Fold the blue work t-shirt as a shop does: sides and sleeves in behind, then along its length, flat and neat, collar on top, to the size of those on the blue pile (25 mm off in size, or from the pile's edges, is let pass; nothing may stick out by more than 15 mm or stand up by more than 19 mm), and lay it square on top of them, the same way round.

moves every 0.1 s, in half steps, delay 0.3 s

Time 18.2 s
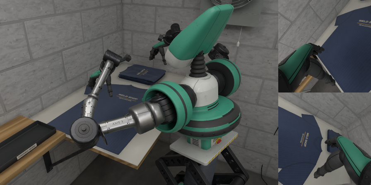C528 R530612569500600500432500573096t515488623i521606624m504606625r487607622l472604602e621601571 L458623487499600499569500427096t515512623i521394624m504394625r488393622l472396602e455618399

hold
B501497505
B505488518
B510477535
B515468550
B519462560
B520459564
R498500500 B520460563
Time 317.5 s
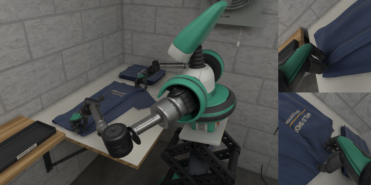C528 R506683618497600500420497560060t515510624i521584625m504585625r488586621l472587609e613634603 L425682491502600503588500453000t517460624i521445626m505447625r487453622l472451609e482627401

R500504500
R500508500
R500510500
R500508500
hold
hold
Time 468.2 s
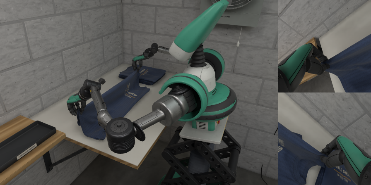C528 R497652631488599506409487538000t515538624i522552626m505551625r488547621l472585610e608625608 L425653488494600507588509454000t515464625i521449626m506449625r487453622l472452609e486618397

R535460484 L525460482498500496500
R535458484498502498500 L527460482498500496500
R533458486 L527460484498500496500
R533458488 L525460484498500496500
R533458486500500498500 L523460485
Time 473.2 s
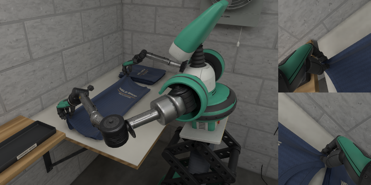C528 R477668642487599506408486537000t515538624i522552626m505551625r488547621l472585610e584638604 L406669499491599509588513453000t515464625i521449626m506449625r487453622l472452609e478625412

R473528516 L477530513500500504500
R475524514502500502500 L479528511502500504500
R479522511 L481522511502500504500
R483518509 L485518509
R488512507 L488512507500500502500
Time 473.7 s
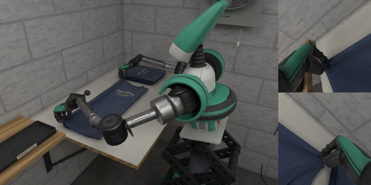C528 R468677646485599506409484537000t515538624i522552626m505551625r488547621l472585610e575640601 L399677503488599510588515454000t515464625i521449626m506449625r487453622l472452609e477629419

R492508504502500502500 L492506502
L498502502
hold
hold
hold
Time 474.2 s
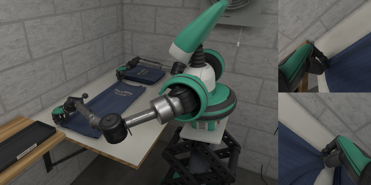C528 R464682648484599507409483537000t515538624i522552626m505551625r488547621l472585610e569640598 L395682506486598511587517454000t515464625i521449626m506449625r487453622l472452609e476631424

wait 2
R498498502t505537480i496475487m500490494 L498498500t505459478i497525487m499511494r500499500l500499500
R496498504t502521490i498490495m500502498r498510502l500501500 L494498502t503475489i499510495m498499498r499490502l497491502
R492498504t500491500i500516501m500520501r498528503l500503500 L492498504t500506499i500484501m497479501r498472502l497475503
R492500504t499470501i500533500m500530501r498537501l500503499 L490498505500500498500t499528500i500466500m498471501r499467501l500466501
R490500505t500464501i500532498m501527501 L488498505t499535500i499467498m498469499r500471499
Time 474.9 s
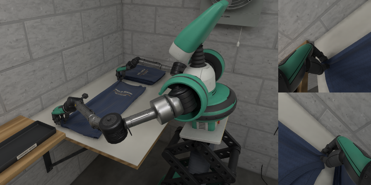C528 R464682648484598507409482537000t516538623i522552626m503550625r488547622l472585610e569640598 L394682506486598511587517454000t516464625i521448626m507449625r487452622l472451609e476631424

R490498505t500473501m501518500r501511498 L490498507t499527500m499481499r502485498l502485498
R492496504t500490500i499507499m501510500r501505498l501500500 L492498504t500510499i499493498r502493498l502493498
R492498504t500499500m500505500r502503499l500501500 L492498504498500498500t500501500i500499500m500498500l501495498
R492498504 L492498504
R492496504 L492498504t500499500r500499500l500496499
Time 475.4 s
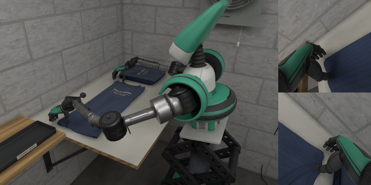C528 R461682650484598507409483537064t515506624i521587625m504583625r486584623l472589609e565639597 L392682507487599511587516454066t515494624i521413625m504414625r487415623l471416611e475631427

R494496504t500501500 L492496504t500499500
R494496502 L494494504500500498500l499496499
R496494502 L494494502l500499500
R496492502 L494492502
R496486504 L494488502
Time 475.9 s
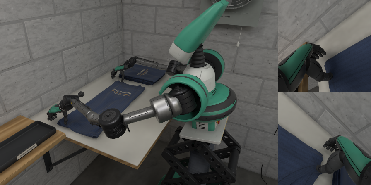C528 R459681651484598507409483537065t515507624i521587626m504586625r488587622l472590609e561637596 L389681509489599510587515454065t515493624i521413625m504413625r488413622l473411609e475631431

R496480502 L494480504
R496474502 L496476502
R498472502 L498474500
R504472498498502496500 L502474500500504500500
R508470494498504494500 L504472502498508498500
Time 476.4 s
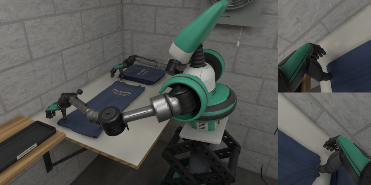C528 R458678651484598507409483537065t515507624i521587626m504586625r488587622l472590609e559635596 L388678510489599510588514454065t515493624i521413625m504413625r488413622l473411609e474629433

R513468489498504494500 L508470502498508498500e496482494
R521466485498504494500 L512468501500508498500e497482490
R527464480498504494500 L516468501500508498500
R531460476498504494500e537494520 L518466503500508498500
R536462474496504494500 L520464503498508498500
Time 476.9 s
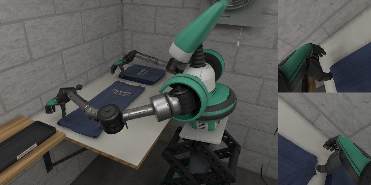C528 R460670650488599506409487539065t515507624i521587626m504586625r488587622l472590609e561633598 L389671510491599509585513449065t515493624i521413625m504413625r488413622l473411609e473626432

R540460473496502494500 L522464503498508498500
R535464476498502494500 L520470501
R525472480498502496500 L516476501500504498500
R513486489 L508486502
L502496500
